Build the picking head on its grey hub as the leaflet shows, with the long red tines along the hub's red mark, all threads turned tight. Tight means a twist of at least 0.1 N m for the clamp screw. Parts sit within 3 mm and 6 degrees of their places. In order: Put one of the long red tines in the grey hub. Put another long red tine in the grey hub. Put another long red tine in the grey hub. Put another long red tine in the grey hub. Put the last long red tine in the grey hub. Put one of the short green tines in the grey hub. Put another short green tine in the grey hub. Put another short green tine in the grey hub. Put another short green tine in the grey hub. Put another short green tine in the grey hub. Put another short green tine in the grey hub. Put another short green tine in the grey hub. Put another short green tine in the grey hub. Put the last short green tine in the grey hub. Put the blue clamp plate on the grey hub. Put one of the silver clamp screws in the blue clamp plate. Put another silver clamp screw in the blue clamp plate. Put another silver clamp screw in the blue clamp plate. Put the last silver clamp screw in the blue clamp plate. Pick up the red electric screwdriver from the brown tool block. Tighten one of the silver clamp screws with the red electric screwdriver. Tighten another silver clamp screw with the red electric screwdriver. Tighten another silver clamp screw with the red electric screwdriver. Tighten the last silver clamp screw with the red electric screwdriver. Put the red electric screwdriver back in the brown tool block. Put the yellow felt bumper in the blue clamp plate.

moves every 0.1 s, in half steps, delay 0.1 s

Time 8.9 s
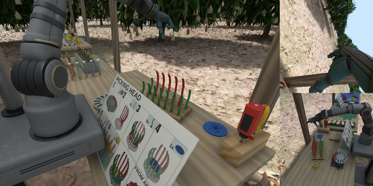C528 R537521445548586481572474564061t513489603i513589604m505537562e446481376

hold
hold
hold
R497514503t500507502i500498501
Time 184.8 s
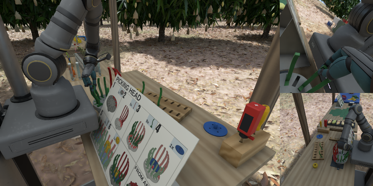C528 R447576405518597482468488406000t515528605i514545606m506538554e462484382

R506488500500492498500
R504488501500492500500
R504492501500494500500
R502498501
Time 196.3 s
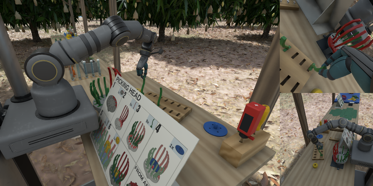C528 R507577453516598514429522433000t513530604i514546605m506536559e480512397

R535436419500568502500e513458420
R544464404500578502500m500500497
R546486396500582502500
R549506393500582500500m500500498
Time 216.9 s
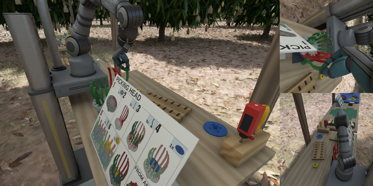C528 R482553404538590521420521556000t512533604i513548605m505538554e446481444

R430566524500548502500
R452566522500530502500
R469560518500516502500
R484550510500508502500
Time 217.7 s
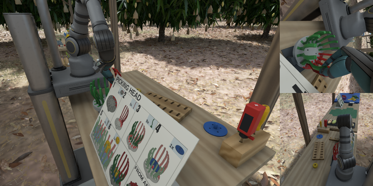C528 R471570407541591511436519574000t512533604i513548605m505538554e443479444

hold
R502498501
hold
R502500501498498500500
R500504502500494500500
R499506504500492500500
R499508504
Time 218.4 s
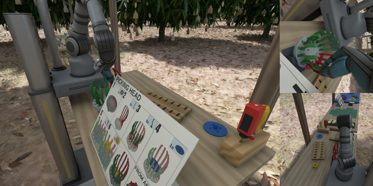C528 R471570408540591512434520573000t512533604i513548605m505538554e443479444

R500508502
R500510500
R502512500
R504516499500500502500
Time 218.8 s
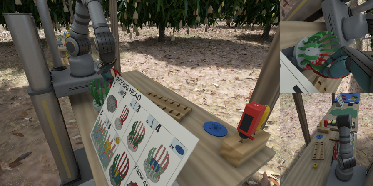C528 R471572408540591513433520572000t512533604i513548605m505538554e444480444

R508518498503500503500
R507520496503500505500
R507516496503500505500
hold
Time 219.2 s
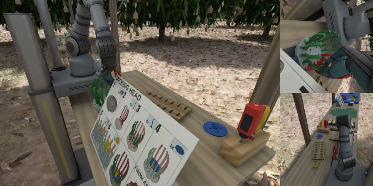C528 R472575407538591514433517572000t512533604i513548605m505538554e447482442

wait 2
R500498502t501506498i501493498
Rt500502499i500498499
R500496502t500499500i500501500
R500494500t500499500
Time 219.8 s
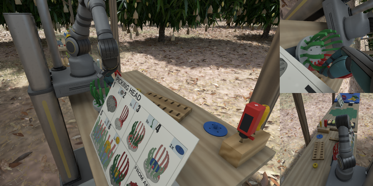C528 R472575407537592515432516572000t512531605i513549606m505538554e448482442

R497482503t500498500i500502500
R495466503t500498500i499502500
R495446503500498500500t500494500i499506500m500500501
R500428500500492500500t501490500i500509500m500498503
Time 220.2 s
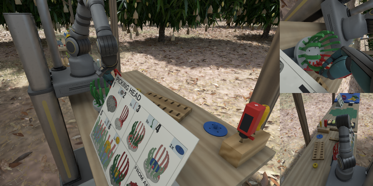C528 R471571408537592515432516572004t512529605i513552606m505538554e445480443

R519408495499478502500i500507500m500500503
R542396494497460505500m500498504
R565402498496440507500m500500505
R580418507496426507500
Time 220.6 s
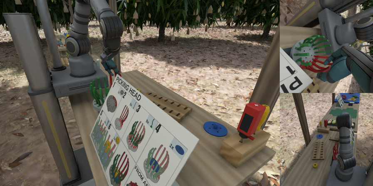C528 R476554407532593520419516557014t513520605i513559606m505536559e444479446

R590444521494418508500m500501503
R593468532493416506500
R591490543493414506500
R588506548493414504500m500500501
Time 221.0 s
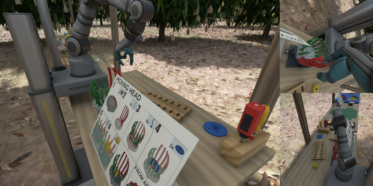C528 R491547411516595528401513511015t513520605i513559606m505537562e452483448

R585518553490414502500
R582526556490416500500e532518527
R579532559490416500500
R576536557492416500500
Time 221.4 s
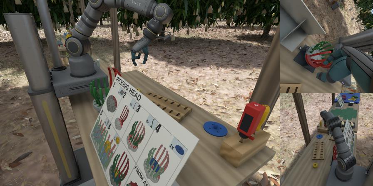C528 R504551420500596527409511461015t513520605i513559606m505536562e458486453

R573540560491416498500
R569542561491416496500
R565546562493416496500
R563548561492416494500
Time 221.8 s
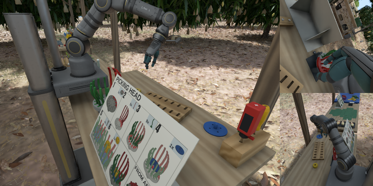C528 R516558431489598519440508421015t513520605i513559606m505536562e461488460

R561550561494416493500
R557552562494416491500
R555552562494416493500
R552554561496416491500
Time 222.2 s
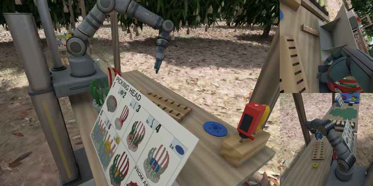C528 R526567441485599508486506401015t513520605i513559606m505536562e462489466

R553558563496416491500
R554564569498418490500
R559576578500426492500e521522519
R565586587500438494500e536542522
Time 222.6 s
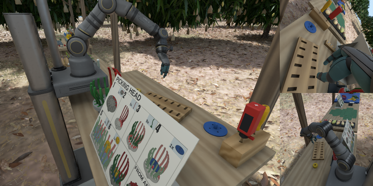C528 R536578452488599500535504406015t513520605i513559606m505536562e462490470

R568592590501460496500
R568588588501480496500
R555568571
R541544549
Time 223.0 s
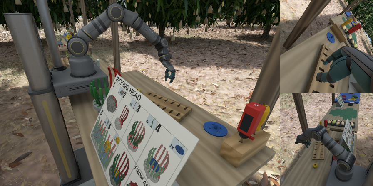C528 R547593467489599498552503414015t513520605i513559606m505536562e471502475

R523522525
R511508510
hold
hold
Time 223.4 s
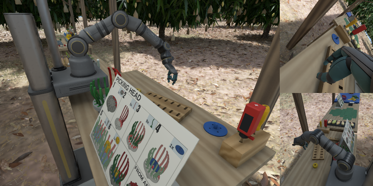C528 R550596471490600498551503414015t513520605i513559606m505536562e474507477

hold
hold
hold
R501498496
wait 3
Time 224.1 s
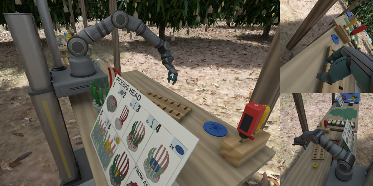C528 R550596470490600498551503414015t513520605i513559606m505536562e474507477

hold
Rt500499500i500501500m500500501
Rt500493501i501509501m499501510
Rt500482501i503518501m498511528
Rt500474500i505522500m499536540
Rt500476498i505518499m500546532
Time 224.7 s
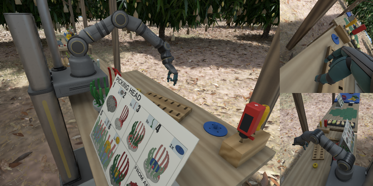C528 R550596470490600498551503414044t513504606i516576607m504547591e474507477

Ri505513497m502541514
Rm502524501
Ri501504499m501511499
hold
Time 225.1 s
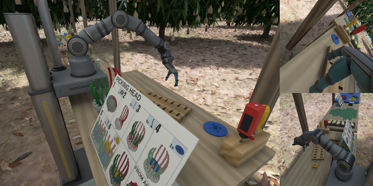C528 R550596470490600498551503414081t513490603i520586605m505588605e474507477

Ri500503499
B499500500
B491497500
B479492500
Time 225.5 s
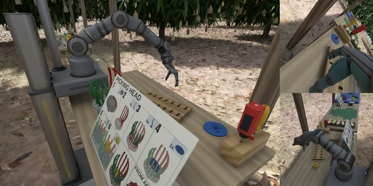C528 R550596470490599498551503414081t513489603i520589604m505590605e473507476

B464487500
B452483501
B443480501
B440478501
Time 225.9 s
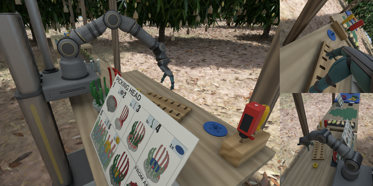C528 R537595456490600498551503414081t513489603i520589604m505590605e461506462

B441479501
B447481501
B456484500
B469489500
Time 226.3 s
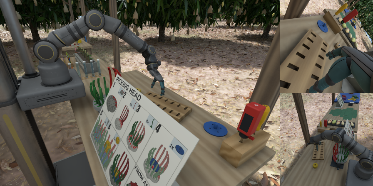C528 R522595438490600498551503414081t513489603i520589604m505590605e446507445

B484494500
B496495500
B501487500
B502475500
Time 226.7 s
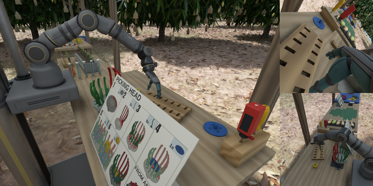C528 R520596434490600498551503414081t513489603i520589604m505590605e444507440

B502463500
B503453500
B504443500
B504436501
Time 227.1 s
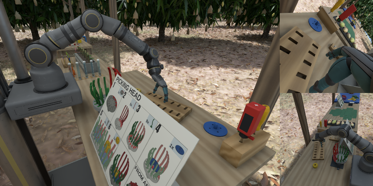C528 R530595419490600498551503414081t513489603i520589604m505590605e454507425

B504431501
B504429500
B504429500
B504431500
